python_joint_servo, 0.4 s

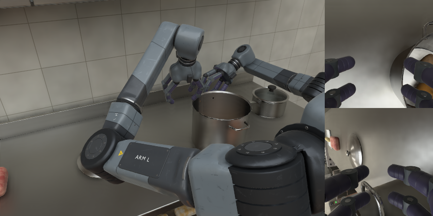R joints 65 23 -40 29 -79 94 -96, 791 -141 162, -6 83 -56, 4 -56 -83, 25, tips 22 -22 176, 22 22 176, -22 22 176, -22 -23 176. L joints 65 33 -47 98 -124 100 -53, 666 55 252, 39 -10 -92, -18 -98 3, 69, tips 22 44 176, 22 -44 176, -22 -44 176, -22 44 176. Torso joints 710. Camera -106 462 699, 80 -33 -50, -40 -92 -2
right.servo_j([1.137, 0.401, -0.705, 0.504, -1.380, 1.639, -1.684])
right.gripper.move(0.025)
right.move_thumb(0.022, -0.022, 0.176)
right.move_index(0.022, 0.022, 0.176)
right.move_middle(-0.022, 0.022, 0.176)
right.move_ring(-0.022, -0.023, 0.176)
left.servo_j([1.131, 0.572, -0.819, 1.716, -2.160, 1.753, -0.919])
left.gripper.move(0.069)
left.move_thumb(0.022, 0.044, 0.176)
left.move_index(0.022, -0.044, 0.176)
left.move_middle(-0.022, -0.044, 0.176)
left.move_ring(-0.022, 0.044, 0.176)
torso.move(0.710)

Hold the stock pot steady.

right.servo_j([1.135, 0.402, -0.704, 0.507, -1.379, 1.637, -1.683])
right.move_index(0.022, 0.023, 0.176)
right.move_middle(-0.022, 0.023, 0.176)
left.servo_j([1.090, 0.743, -0.774, 1.735, -2.166, 1.732, -0.889])
left.move_middle(-0.022, -0.045, 0.176)
